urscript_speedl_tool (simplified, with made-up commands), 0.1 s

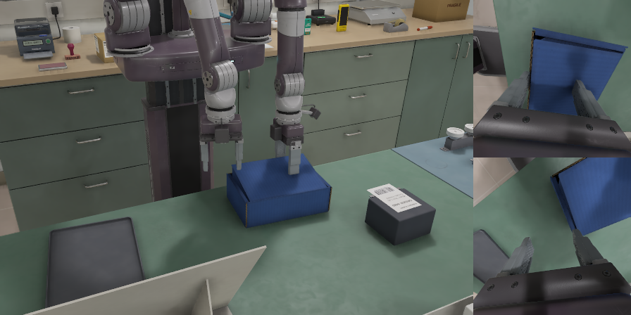R -32 528 971, 1 100 0, 100 -1 7, 71. L 143 588 1087, 2 100 -8, 32 -8 -94, 76. Base. Camera 689, 0 46 89, 100 -1 0

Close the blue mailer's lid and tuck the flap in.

right: speedl(in_tool([-0.003, -0.009, -0.002, 0.00, 0.00, 0.00]), a=5)
right: rq_move(64)
left: speedl(in_tool([-0.004, -0.005, 0.040, 0.06, -0.03, 0.02]), a=5)
left: rq_move(48)
set_base([0.000, 0.000, 0.00])
